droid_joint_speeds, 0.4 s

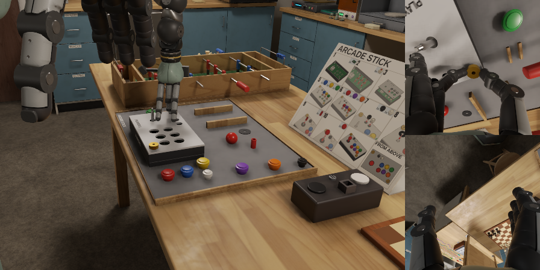R joints -39 139 48 111 -73 32 61, 493 -265 417, 0 0 -100, 0 100 0, 126, tips 0 -75 145, 23 74 147, 0 74 147, -23 74 147. L joints 16 89 -51 111 -57 -13 24, 318 490 77, 0 0 -100, -11 99 0, 17, tips 0 20 145, 23 -86 142, 0 -15 147, -23 -83 143. Torso joints 852. Base. Camera 655 -545 507, -20 88 -44, 97 23 2

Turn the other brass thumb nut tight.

[0.00, 0.00, 0.00, 0.00, 0.00, 0.00, 0.00, 0.00, 0.000, 0.000, 0.000, 0.000, 0.000, 0.000, 0.000, 0.000, 0.000, 0.000, 0.000, 0.000, 0.00, 0.00, 0.01, -0.01, -0.01, 0.01, 0.16, 0.85, 0.000, 0.039, 0.015, 0.000, 0.005, 0.005, 0.000, -0.061, 0.028, 0.000, -0.014, -0.007, 0.000, 0.000, 0.000, 0.000]
